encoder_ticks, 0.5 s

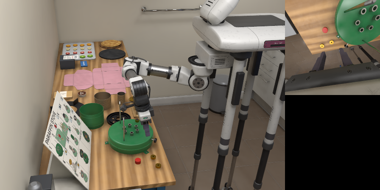R joints 22 97 -79 113 -70 98 -86, 569 256 946, -16 -1 -99, 0 -100 1, 45. Torso joints 582. Base. Camera 802 1393 1768, -16 -86 -48, -98 18 1
2295,3149,1153,3329,1252,3159,1064,45,582,0,0,2048

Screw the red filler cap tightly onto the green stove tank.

2254,3059,1035,3228,1148,3098,976,45,582,0,0,2048
